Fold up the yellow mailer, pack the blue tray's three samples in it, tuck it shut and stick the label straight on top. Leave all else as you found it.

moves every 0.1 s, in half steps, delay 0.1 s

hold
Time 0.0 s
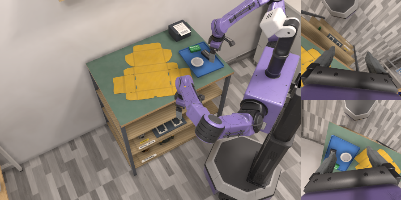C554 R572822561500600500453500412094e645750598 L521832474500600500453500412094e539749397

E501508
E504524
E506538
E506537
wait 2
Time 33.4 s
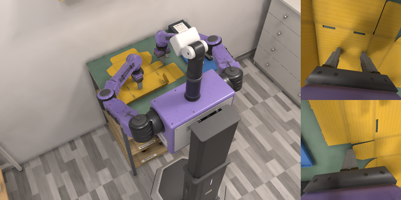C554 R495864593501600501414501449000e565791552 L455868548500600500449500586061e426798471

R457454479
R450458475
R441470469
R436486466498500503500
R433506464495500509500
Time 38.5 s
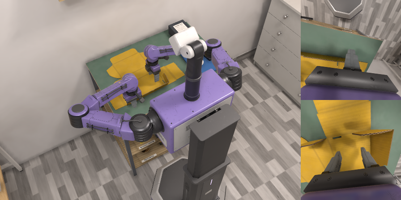C554 R481860556500600500551500414060e565797551 L453855500500600500414500449000e401781437

R499546497
R500538500
R501532498
R501530498
R501530498
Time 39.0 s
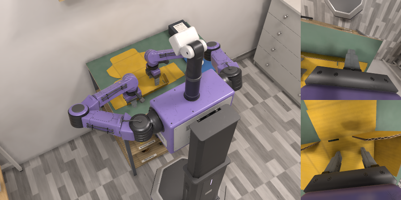C554 R481868556500600500551500414060e564801549 L453855499500600500414500448000e401781437

hold
R501532498
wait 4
L496502507
L495504509
hold
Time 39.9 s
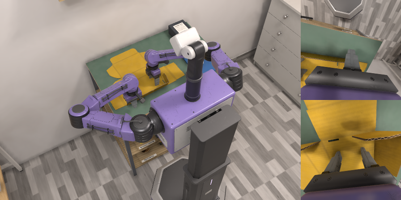C554 R481868556500600500551500414060e563801549 L453855499500600501414500448000e401781437

hold
hold
L494506506502500501500
L485532505514500508500
L474558508526500515500
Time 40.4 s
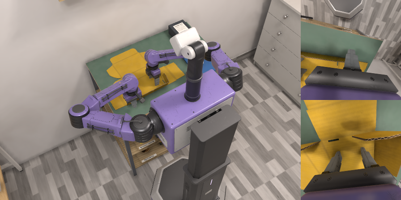C554 R481868556500600500551500414060e563801549 L452856500499600502414500448000e401781437

L465568519538500523500e495542469
L461556535543500526500
L457536551543500526500
L457518560539500524500
L457504568527500517500
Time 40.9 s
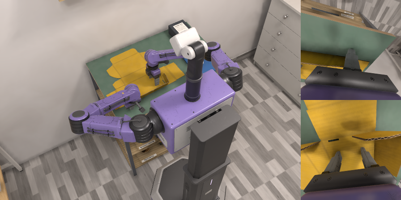C554 R481868556500600500551500414060e563801549 L446866504484595525414500448000e400787433

L462498571512500507500
L473496580491500495500
L487496588474500485500e521492573
L509496594462500477500e535496598
L531496591458500473500
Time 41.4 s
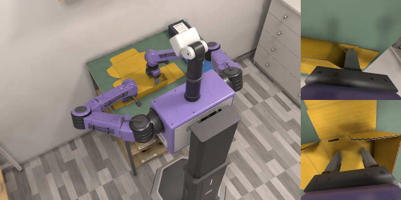C554 R481868556500600500551500414060e563801549 L441865520485596524414499448000e403787443

L556500578458500473500
L571506561462500475500
L576512536473500484500
L574516517e539514552
L563516500e523512528
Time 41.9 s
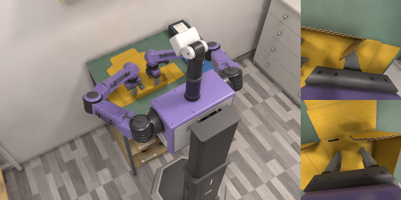C554 R481868556500600500551500414060e563801549 L453866531499600501414499449000e414787462

L549514492499500497500
L529510494
L516508496
hold
hold
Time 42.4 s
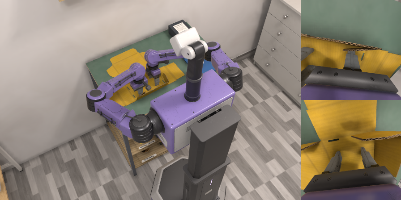C554 R481868556500600500551500414060e563801549 L460867529500600501414500448000e415789463

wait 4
L498504503
hold
hold
L466482522
L431458538
L396440545e483472482
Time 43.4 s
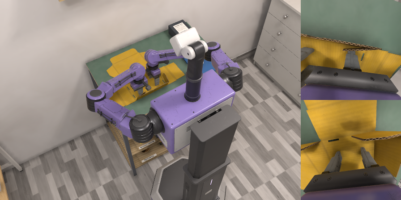C554 R481868556500600500551500414060e563801549 L459866530500600500414500449000e415788463

L380438537e477478472
L369450531e479486476
L365464531e485492482
Re501518494 L362486539e494502494
L367506546e508516510
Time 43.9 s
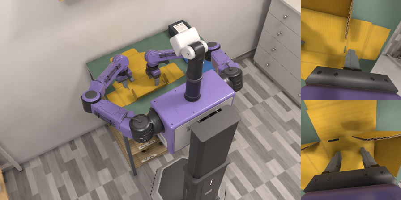C554 R481868556500600500551500414060e563801549 L433855538500600500414500449000e411784459

L380540544
L399564540
L434578528
L464574518
L487558511
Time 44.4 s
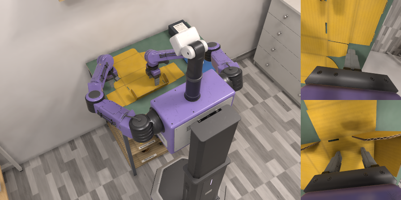C554 R481868556500600500551500414060e564801549 L415865544500600500414500448000e416790463

L497540505
L505522508
L510512511
L512508512
L513506513
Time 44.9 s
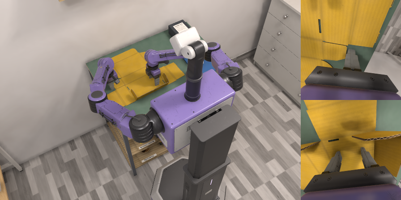C554 R481868556500600500551500414060e563801549 L415869545500600500414500449000e417792465

L508504510
L505500508
L505494508
L507486509e497496501
L508474510e496494500
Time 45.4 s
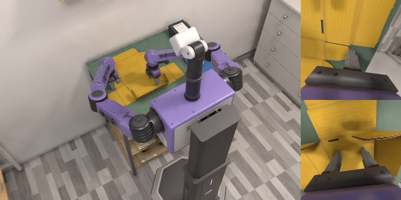C554 R481868556500600500551500414060e564801549 L416868545499600500414499448000e417792465

L513466513
L520458517
L527454521
L536454526
L544460531
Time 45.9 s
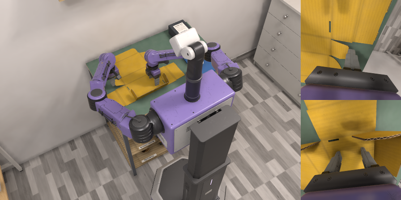C554 R481868556500600500551500414060e564802549 L418860546499600500414499448000e417789465

L551470535
L558484540e527498528
L560504543505500491500
L557514541508500486500
L552528538511500481500
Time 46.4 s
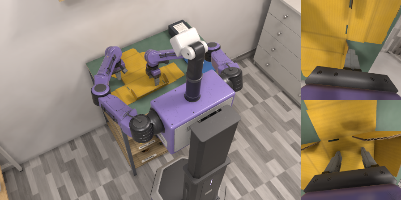C554 R481868556500600500551500414060e564802549 L428855553501600501414501448000e421786470

L549536534513500478500
L543546530513500478500
L536550526513500478500
L525552520511500481500
L516546516509500485500
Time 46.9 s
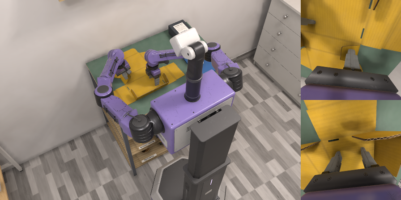C554 R481868556500600500551500414060e564802549 L438862558515598510416518449000e424791472

L507536511
L502524508
L500514504
hold
hold
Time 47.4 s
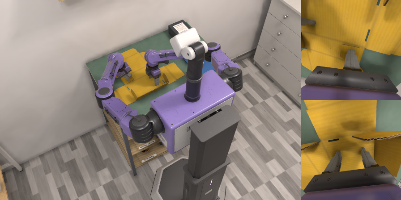C554 R481868556500600500551500414060e564802549 L439867559520597513417524450000e425795471

hold
L489478498492500509500e502488504
L478450494487500518500e500466507
L461422483482500526500e496452507
L449412481483500532500
L442412495498498531500
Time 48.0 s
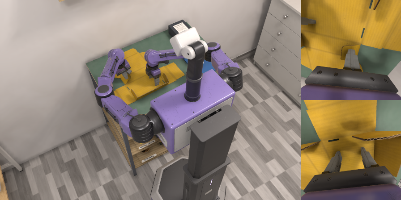C554 R481868556500600500551500414060e563802549 L435857557509599506415511449000e424789472

L438422521516498531500
L440450553531498530500
L443488571538498530500e494496494
L456536565540498531500e496520495
L473572549539500528500
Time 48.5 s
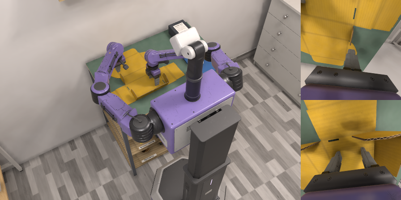C554 R481868556500600500551500414060e563801549 L424848565487597523415501448000e421784470

L489580526530500520500
L500570512
L507546497
L510526487
L512506479
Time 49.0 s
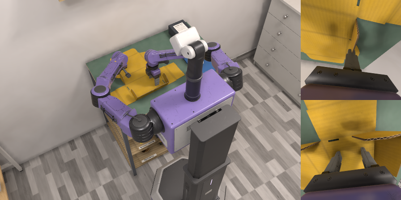C554 R481868556500600500551500414060e563801549 L424859566479591535414500448000e420788468

L512488479
L514478476e480486483
L518476471e477486477
L523472465
L527472458
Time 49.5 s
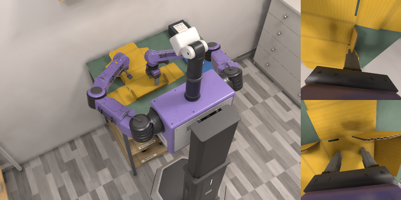C554 R481868555500600500552500414060e564802549 L427854561478591536415500448000e415785464

L532476451505502503500
R502532501 L534486443508502507500
L535500442508500507500e470490456
L534508443503500502500
L531520449
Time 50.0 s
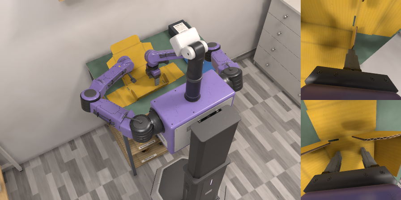C554 R481868555500600500552500415060e564802549 L432849552475588541414500448000e411781458

L526528457
L519532469
L510532483
L502528492
L498526499
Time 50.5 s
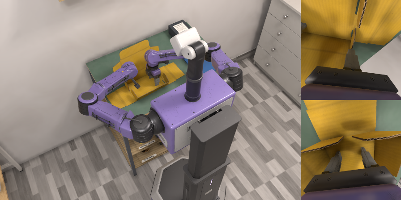C554 R481868555500600500552500415060e563802549 L438851544475588542414500449000e408781454

hold
hold
hold
hold
R502488501
R502446501500502500492e510472511
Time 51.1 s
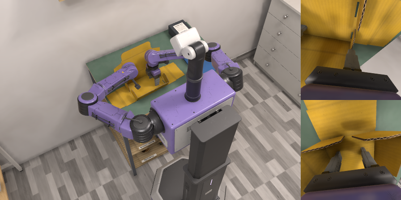C554 R481868555500600500552500415060e563802549 L438851544476588541414500449000e408781454

R502402501e511452516
R504370505e515440518
R527378502e534440518
R553398501498498499500e558446516
R581448502e584468511
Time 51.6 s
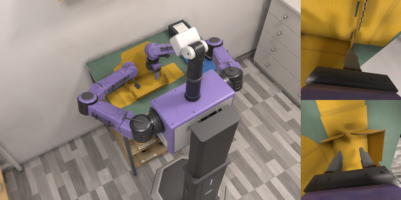C554 R483849555499600501552501414052e569792552 L438851544476588541414501449000e408781454

R592496499e591494504
R571532498
R541544501
R509540512
R489532522
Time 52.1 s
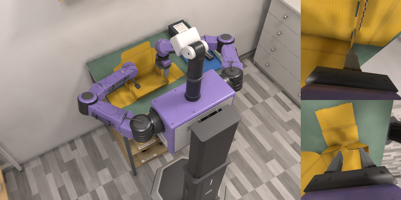C554 R497848554499600500552501415052e581792553 L438851544476588541414500449000e408781454

R480524530
R477518535
R478518536
R479518534
R481518531e483514497
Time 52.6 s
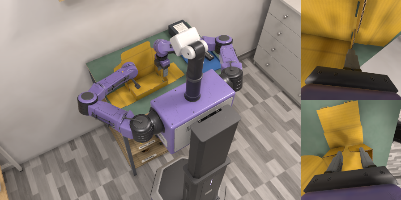C554 R494852559500600500552500415052e577793552 L438851544476588541414501449000e408781454

R485518526
R488524516
R492532509
R496532507
hold
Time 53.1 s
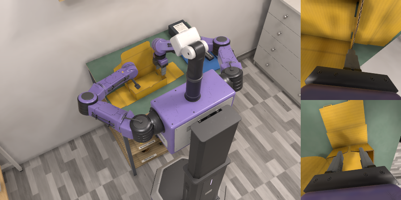C554 R492853562499600500552500415049e575794552 L438851544476588541414500449000e408781454

hold
hold
L490488485494500499500
L483460459490500497500e480478460
L467454427483498490500e467470431
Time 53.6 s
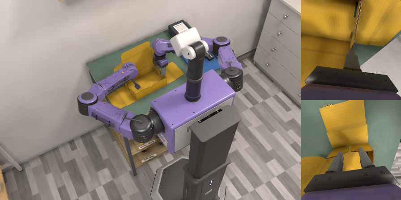C554 R492854563499600500553501415049e575794552 L437850542476589540414500449000e407779452

L448464404474498485500e462480412
L431494393466498479500
L421518394462498477500
L410542406462498477500
L405560422462498477500e485520444
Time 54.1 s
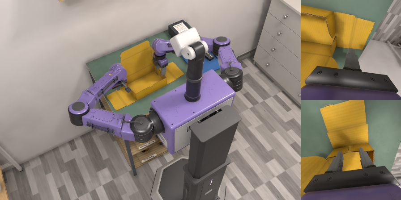C554 R492854563499600501553501415050e575795552 L425847522487597522415500448000e400777435

L411586442462498477500
L429602459464498478500
L455598478473498484500
L476578490
L491550499
